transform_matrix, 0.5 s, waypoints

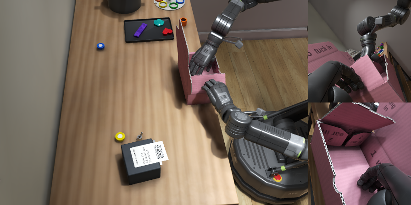R 504 -50 817, 1 0 -100, 73 68 1, 61, tips 13 6 124, 20 83 125, 3 81 125, -13 84 122, -27 87 109. L 494 116 880, 13 -62 -77, -15 76 -63, 37, tips 15 -18 124, 21 -67 124, 4 -73 125, -13 -76 122, -28 -78 109. Base. Camera 783 905 1836, -5 -62 -78, -100 7 0
right matrix: -0.682 0.731 0.014 0.504 0.731 0.682 0.001 -0.050 -0.009 0.011 -1.000 0.817; gripper: 0.061; thumb: 0.013 0.006 0.124; index: 0.020 0.083 0.125; middle: 0.003 0.081 0.125; ring: -0.013 0.084 0.122; little: -0.027 0.087 0.109
left matrix: -0.980 -0.153 0.126 0.494 -0.198 0.759 -0.620 0.116 0.000 -0.633 -0.775 0.880; gripper: 0.037; thumb: 0.015 -0.018 0.124; index: 0.021 -0.067 0.124; middle: 0.004 -0.073 0.125; ring: -0.013 -0.076 0.122; little: -0.028 -0.078 0.109
base: 0.000 0.000 0.000

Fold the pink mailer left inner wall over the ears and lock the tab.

right matrix: -0.685 0.729 -0.001 0.500 0.729 0.685 -0.002 -0.049 -0.001 -0.002 -1.000 0.805; gripper: 0.058; thumb: 0.015 0.009 0.124; index: 0.021 0.084 0.125; middle: 0.004 0.084 0.126
left matrix: -0.987 -0.151 0.051 0.496 -0.159 0.942 -0.296 0.097 -0.003 -0.300 -0.954 0.868; gripper: 0.048; index: 0.022 -0.086 0.126; middle: 0.004 -0.077 0.125
